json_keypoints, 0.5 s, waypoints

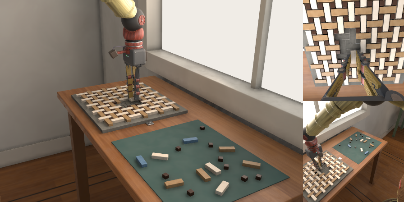R 775 68 42, 0 0 -100, 33 94 0, 15. Camera -22 -734 469, 69 62 -38, 67 -74 0
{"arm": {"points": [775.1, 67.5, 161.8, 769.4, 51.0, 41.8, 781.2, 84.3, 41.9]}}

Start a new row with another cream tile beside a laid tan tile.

{"arm": {"points": [775.3, 67.7, 159.8, 766.8, 43.9, 39.8, 783.8, 91.3, 39.8]}}
